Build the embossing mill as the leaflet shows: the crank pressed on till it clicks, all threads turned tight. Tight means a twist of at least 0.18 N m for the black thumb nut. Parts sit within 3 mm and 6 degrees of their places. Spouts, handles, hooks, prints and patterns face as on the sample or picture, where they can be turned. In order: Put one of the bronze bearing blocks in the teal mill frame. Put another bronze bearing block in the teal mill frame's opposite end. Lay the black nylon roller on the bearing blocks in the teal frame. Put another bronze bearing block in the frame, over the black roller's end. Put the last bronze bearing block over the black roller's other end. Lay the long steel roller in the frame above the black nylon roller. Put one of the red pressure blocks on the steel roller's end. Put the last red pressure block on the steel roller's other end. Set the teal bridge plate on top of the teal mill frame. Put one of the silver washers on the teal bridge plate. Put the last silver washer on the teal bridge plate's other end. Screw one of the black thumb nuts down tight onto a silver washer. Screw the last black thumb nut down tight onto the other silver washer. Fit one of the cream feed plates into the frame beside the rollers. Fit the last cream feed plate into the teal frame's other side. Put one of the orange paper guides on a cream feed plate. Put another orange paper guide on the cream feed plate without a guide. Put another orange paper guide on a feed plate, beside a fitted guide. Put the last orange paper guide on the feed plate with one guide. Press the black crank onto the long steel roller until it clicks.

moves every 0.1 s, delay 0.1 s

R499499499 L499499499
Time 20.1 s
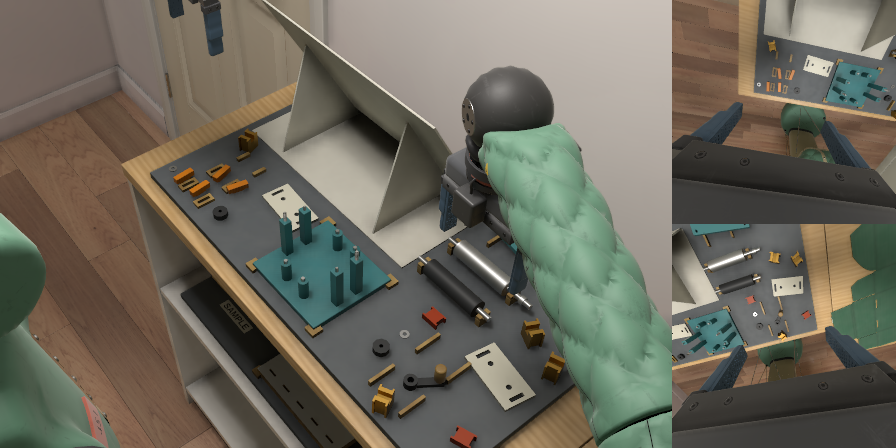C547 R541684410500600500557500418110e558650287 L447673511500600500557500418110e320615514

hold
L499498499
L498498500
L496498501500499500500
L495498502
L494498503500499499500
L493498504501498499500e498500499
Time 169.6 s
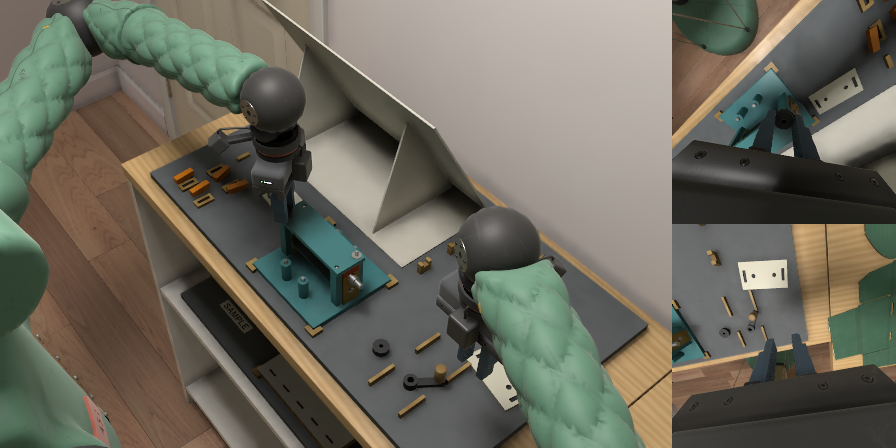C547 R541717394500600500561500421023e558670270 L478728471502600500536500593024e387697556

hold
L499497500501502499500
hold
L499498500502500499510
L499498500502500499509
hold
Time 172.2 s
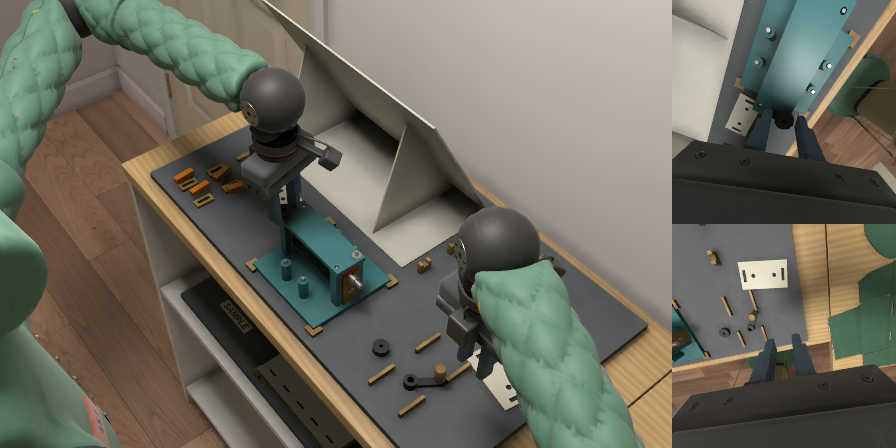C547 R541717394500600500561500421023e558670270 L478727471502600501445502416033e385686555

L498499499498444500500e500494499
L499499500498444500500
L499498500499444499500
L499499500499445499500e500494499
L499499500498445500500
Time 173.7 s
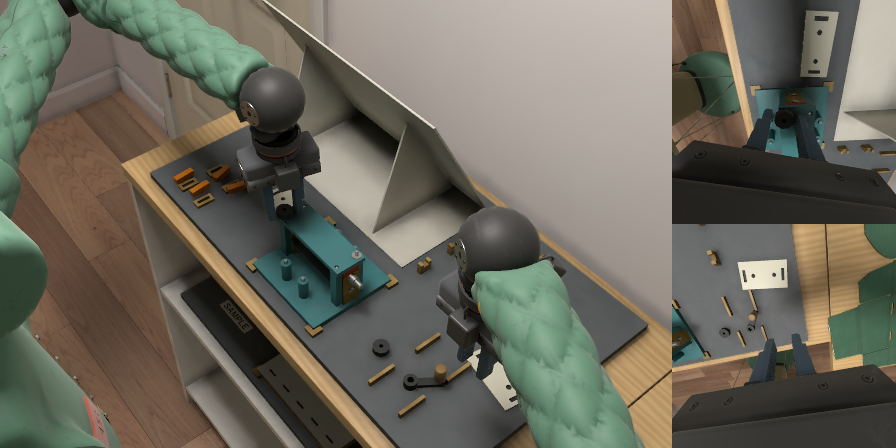C547 R541717394500600500561500421023e558670270 L479727471502600501593498537033e383676554

L498499500500500500467
hold
hold
hold
L499498499500504499500
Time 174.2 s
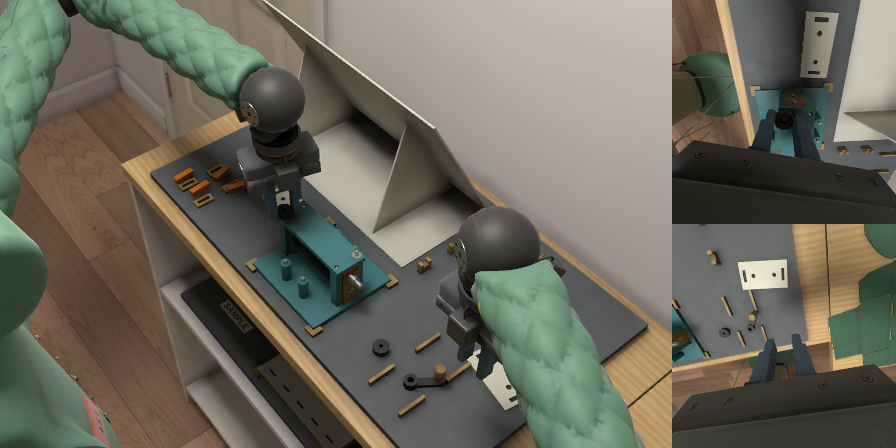C547 R541717394500600500561500421023e558670270 L478727471502600501593498537024e383676554

L499498499500521499500
L499498499501540500500
L499498499501550500500e504507501
L499498499501553500500
L499498499502552499500
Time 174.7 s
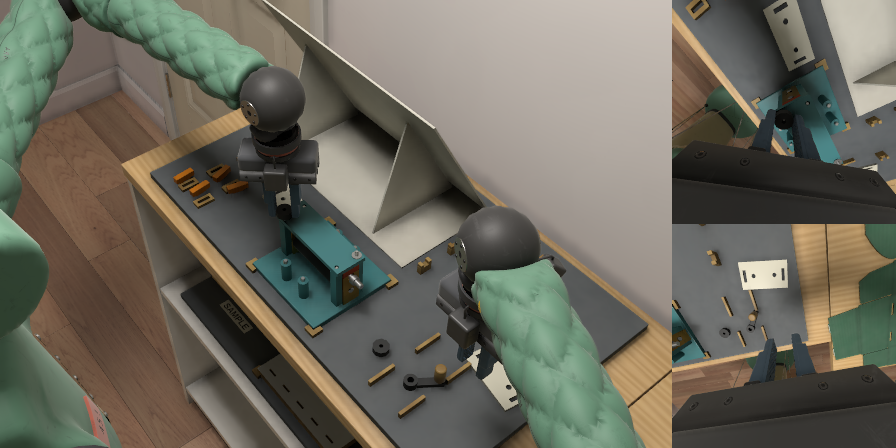C547 R541717394500600500561500421023e558670270 L478727471502600500598498481024e383678554

L499498500502551499500
L499498499502552500500e505507501
L499498499502551500500
L499498500502544500500
L499498500502536500500
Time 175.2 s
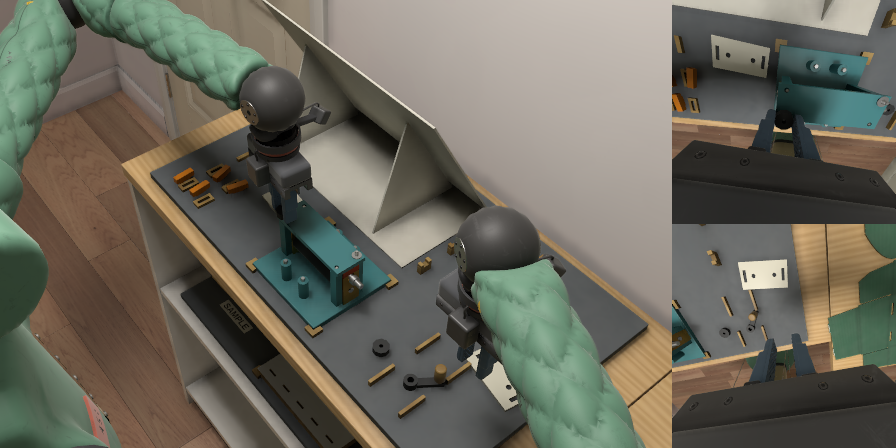C547 R541717394500600500561500421023e558670270 L478728471502600499545498410024e384682555

L499498500502530500500e504502500
L499498500502530500500
L499498500503530499500
L499498500503530499500
L499498500503530500500
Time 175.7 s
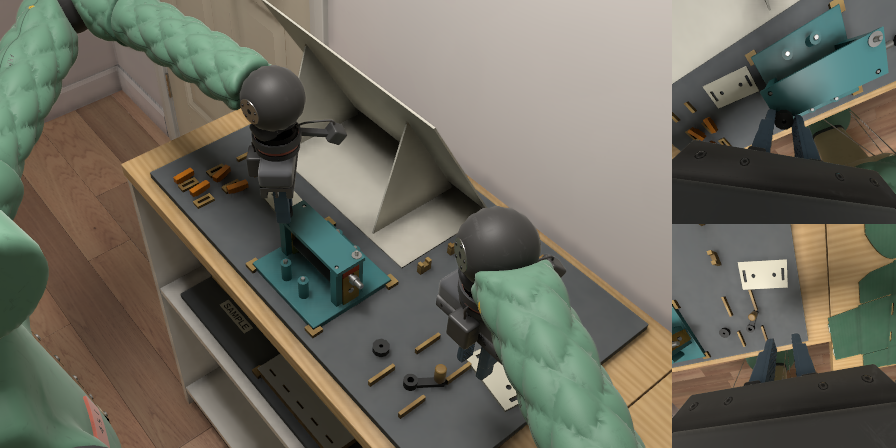C547 R541717394500600500561500421023e558670270 L478728471502600499490499401024e384685555

L499498500503530500500
L499498500503530499500e504502500
L499498500503530499500
L499498500503530499500
L499498500503530499500
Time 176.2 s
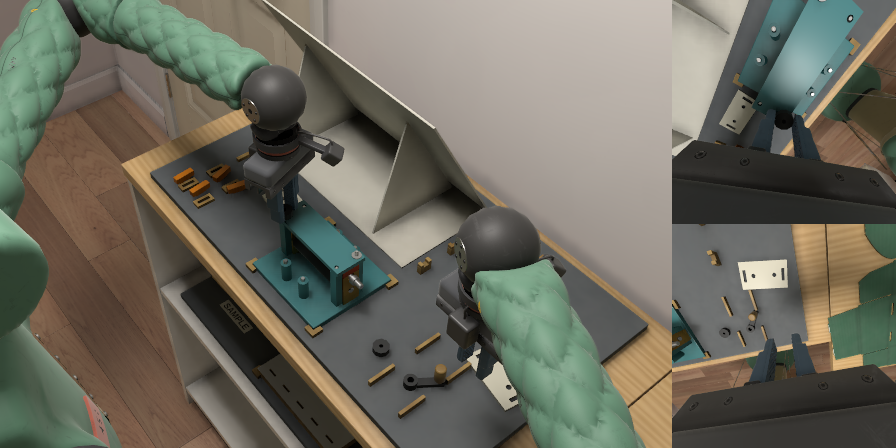C547 R541717394500600500561500421023e558670270 L478728471501600498440499420024e384687555

L499498500503530498500
L499498500503530498500e504501499
L499498500503530498500
L499498500503529498500
L499498500503530498500
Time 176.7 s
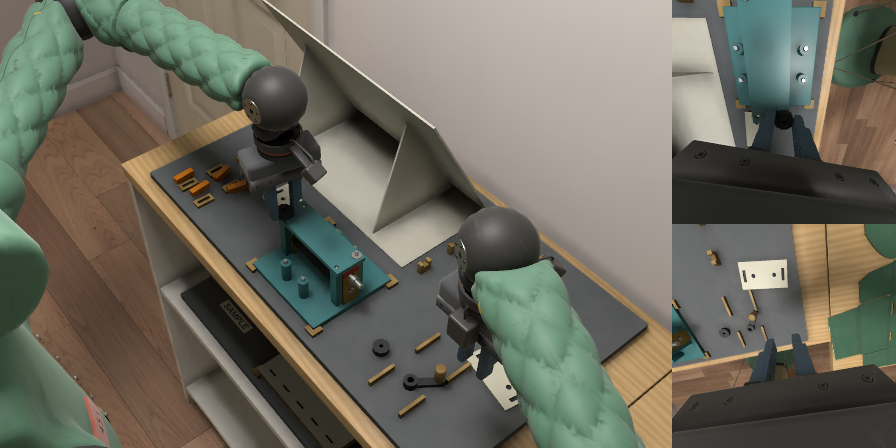C547 R541717394500600500561500421023e558670270 L478728471500600499407500463024e385688555

L499498500502530497500
L499498500502530497500
L499498500502530497500e501505500
L499498500501530497500
L499498500501531498500
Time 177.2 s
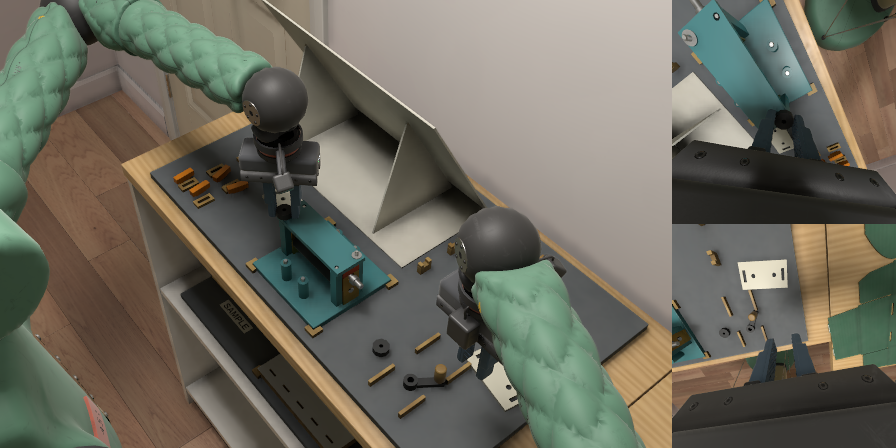C547 R541717394500600500561500421023e558670269 L478728471500600500401500517024e387691555

L499498500501530498500e501504500
L499498500501530498500
L499498500501530498500
L499498500501530498500
L499498500501530498500
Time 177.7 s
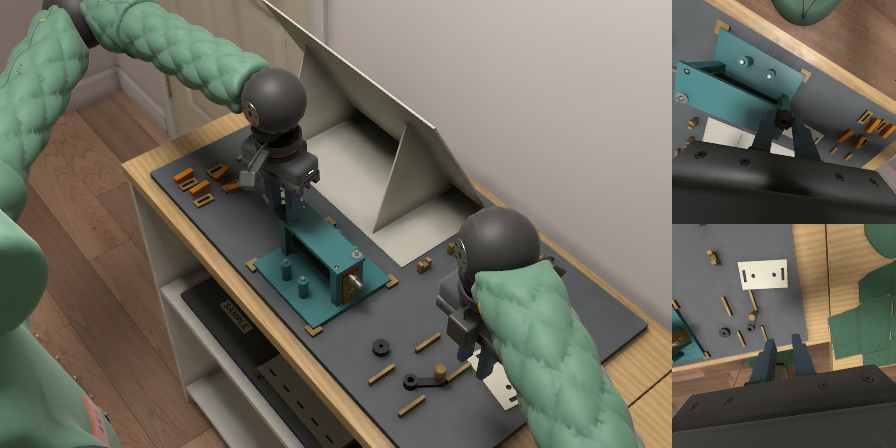C547 R541717394500600500561500421023e558670270 L478728471501600500424500566024e387692555

L500498500500530498500e500505500
L500498500500530499500
L500498500501530499500
L500498500501530499500
L500498500501531499500
